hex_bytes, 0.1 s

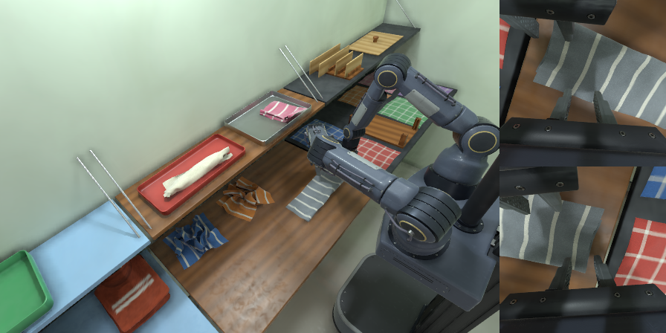R 351 962 966, -9 100 4, 43 0 90, 36. L 245 965 960, 14 99 -8, -43 -1 -90, 36. Base. Camera 1013, -7 69 73, 100 10 0

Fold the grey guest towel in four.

7DB7DF8157EC8158ACAC982775B8197E58258C1ACB800800800
